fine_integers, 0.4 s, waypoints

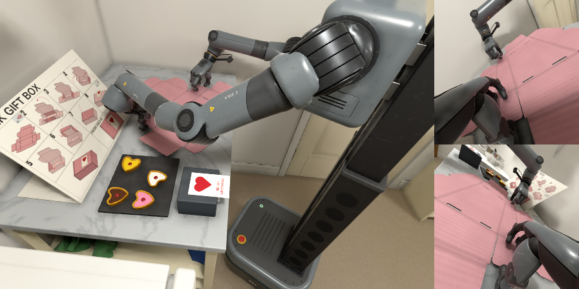R 618 -158 5, 2 10 -100, 21 97 10, 29, tips 17 15 108, 27 77 109, 6 44 75, -13 40 67. L 629 165 3, 2 -10 -99, -15 98 -10, 29, tips 19 -15 108, 27 -77 109, 6 -44 75, -13 -40 67. Base. Camera 33 660 646, 35 -61 -71, -84 -55 6
61773,-15760,491,3259,31100,1540,2878,1713,1517,10815,2674,7702,10887,560,4390,7460,-1310,4026,6689,62913,16454,260,-2320,31135,-1581,2895,1872,-1499,10807,2673,-7693,10887,560,-4395,7475,-1310,-4020,6677,0,0,0

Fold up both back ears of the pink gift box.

61798,-15476,705,3268,31105,1559,2493,1813,1917,10615,2646,7705,10908,560,4381,7479,-1311,4027,6644,62722,15988,439,-2086,31162,-1650,2630,1867,-1800,10706,2655,-7711,10868,560,-4396,7485,-1311,-4016,6611,1,0,-1
